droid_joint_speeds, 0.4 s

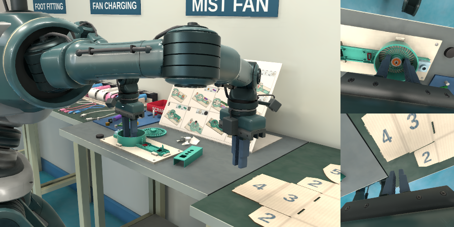R joints 107 64 -118 104 -86 76 -144, 439 -339 99, 0 0 -100, 3 -100 0, 10. L joints 95 40 -117 120 -99 68 -88, 361 143 32, 0 0 -100, -18 98 0, 33. Torso joints 371. Base. Camera -109 -980 452, 47 84 -27, 87 -49 0

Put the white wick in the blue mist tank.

[0.00, 0.00, 0.00, 0.00, 0.00, 0.00, 0.00, 0.91, 0.16, 0.18, 0.11, -0.04, 0.23, 0.14, -0.03, 0.84, 0.000, 0.000, 0.000, 0.000]
